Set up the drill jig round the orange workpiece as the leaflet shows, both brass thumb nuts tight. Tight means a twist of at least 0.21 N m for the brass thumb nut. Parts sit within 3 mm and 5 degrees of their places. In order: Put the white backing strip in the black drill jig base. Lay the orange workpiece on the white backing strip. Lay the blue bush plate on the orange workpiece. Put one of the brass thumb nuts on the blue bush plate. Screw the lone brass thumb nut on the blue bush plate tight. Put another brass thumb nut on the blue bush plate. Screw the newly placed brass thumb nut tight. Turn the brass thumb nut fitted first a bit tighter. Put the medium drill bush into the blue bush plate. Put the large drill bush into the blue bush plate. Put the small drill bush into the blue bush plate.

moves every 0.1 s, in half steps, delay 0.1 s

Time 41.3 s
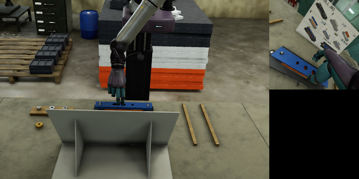C530 R490664526501600500501500400053t515513624i524581625m507581625r490540566l479539560e536543569

R368490443500506500500t500508499i500496500m500496499r500500499l500500499
R361496442500506500500t500500501i500499500m499500500r500500501l500500501
R363498443499506501500t500499500m499500500
R363498443499506501500e406546482
R364498442499506501500e410552487
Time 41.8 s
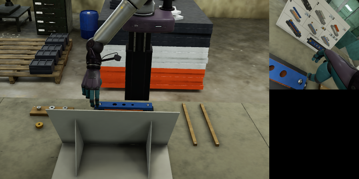C530 R462663513501600500497500400047t515516624i524578625m506579625r490540566l479539560e516549565

R366498440499506501500m501500500e410560490
R368506443499506501500l500500499
R377516449499506501500
R405542461
R437560475
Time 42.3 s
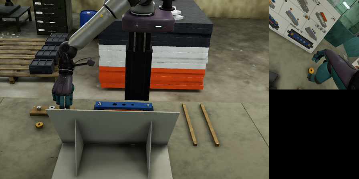C530 R436666502501600500493500400048t515515624i524578625m507579625r490540567l478539559e497563563

R471568487499502501500
R489560494
R499538499
hold
hold
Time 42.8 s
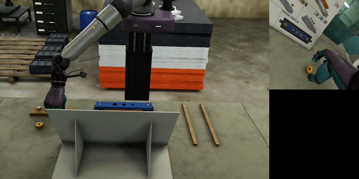C530 R432677500500600500492500400048t515515624i524578625m507578625r490540567l478539559e491573564

hold
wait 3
R504498502
hold
hold
hold
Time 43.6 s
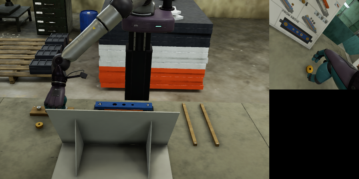C530 R432677500500600500492500400048t515515624i524578625m507578625r490540567l478539559e492573564

R500498503
hold
R500500503t500501500
R494516506t500506500i500497500m500498500r500500499
R490532507t500501500i500499500m499500500
R490544507t500507500i500496500m500496500
R494544506t500499500i500499500m500499500
R500530503
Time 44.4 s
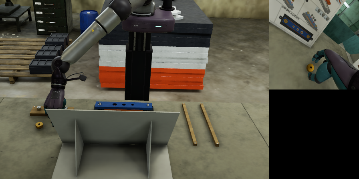C530 R430682500500600500492500400041t515520624i524576625m506576625r490540566l478539559e489578565

Ri500501500
Rt500498500
Rt500505500i500494500m500494500
Rt500512500i500488500m500488500
hold
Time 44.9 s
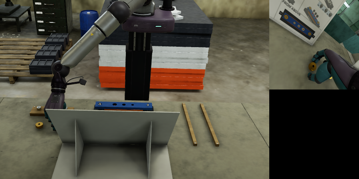C530 R430685501500600500492500400038t515520624i524573625m507573625r490540566l478539559e488579565

Rt500504500i500499500m500499500
Rt501508498i499498499m500499499r500501498l501500498
Rt501515495i499495498m499495497r500500497
Rt501515495i499493498m499493497r500500497l501500497
Rt501516496i499490498m499490497r500500497
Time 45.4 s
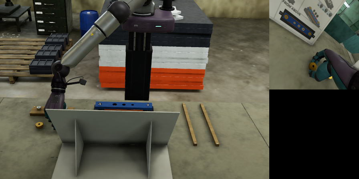C530 R430685501500600500492500400025t515528624i524568625m506569625r490540564l479539557e488580565

Rr500500497l501500498
Rr500500497l500500498
Rr500500497l500500498
hold
Rt501517495r500501497l500501498
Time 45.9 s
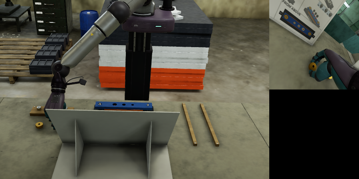C530 R430685501500600500492500400024t515528624i524566625m505567625r490540559l479539554e488579565

R500486503
R500462503
R506428503500494500500r499501499l500501499
R514394506500484500500
R534388512500462500500
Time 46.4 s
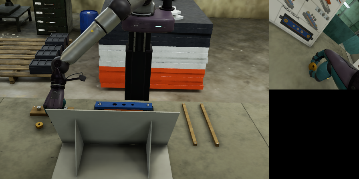C530 R431676501500600500495500400024t514528624i524566625m505567625r490541557l478541552e490572564

R560404520500430500500m501492497r500501499l500501499
R584438527500404500500
R597466532500390500500
R601486533501384499500
R602494535501382499500
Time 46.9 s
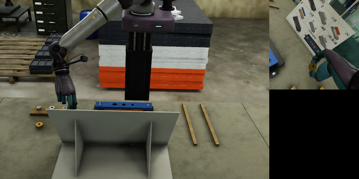C530 R447663505499600499554500416024t514528624i524566625m507567625r490542556l478542551e492563565

R602498535501380499500
R602498535501380499500
R602498535501382499500
R602500535501382499500
R604500533501382499500t503517495r500501500
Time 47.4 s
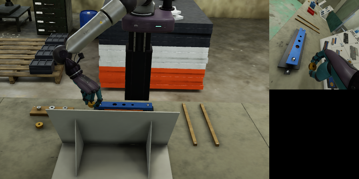C530 R467663512499600499599501484024t514528624i524566625m507567625r490542556l478542551e498568563

R604500533501380499500
R602500535501380499500
R602498535501380499500
R602498535501382499500
R604500533503382500500
